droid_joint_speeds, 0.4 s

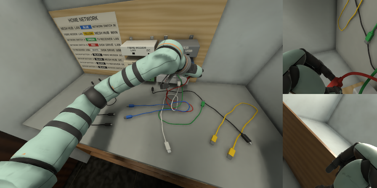R joints 83 32 24 116 -141 66 131, 541 -207 527, 92 37 9, -26 42 87, 16, tips 13 20 105, 12 60 105, 5 36 62. L joints 91 32 -43 96 74 -80 -7, 632 -57 165, 73 1 -69, -2 100 0, 3, tips 12 -29 104, 14 -51 105, 6 -37 53. Torso joints 114. Base. Head 17 27. Camera 246 25 415, 67 26 -70, 27 -96 -9

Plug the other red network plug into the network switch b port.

[0.00, 0.00, 0.00, 0.00, 0.00, 0.00, 0.00, 0.80, 0.000, 0.000, 0.000, 0.000, 0.000, 0.000, 0.000, 0.000, 0.000, -0.05, -0.06, -0.02, -0.20, -0.08, 0.18, -0.23, 1.00, -0.001, 0.005, 0.002, -0.003, -0.005, 0.003, 0.000, 0.000, 0.000, 0.000, 0.000, 0.000, 0.000, 0.00, 0.00]
